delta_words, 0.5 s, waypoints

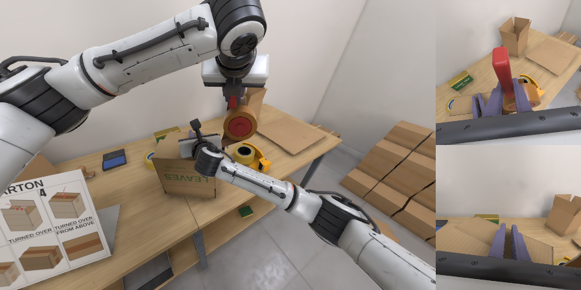R -97 337 497, -29 29 91, 96 1 30, 14. L 46 166 437, 8 66 75, 99 -1 -10, 22. Base. Camera 587, 0 63 78, 100 0 0

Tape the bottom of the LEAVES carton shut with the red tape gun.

R right 1 down 10 tipnear 1 tipright 1 close 1 L left 33 up 29 away 5 tipright 3 close 22 B500500500
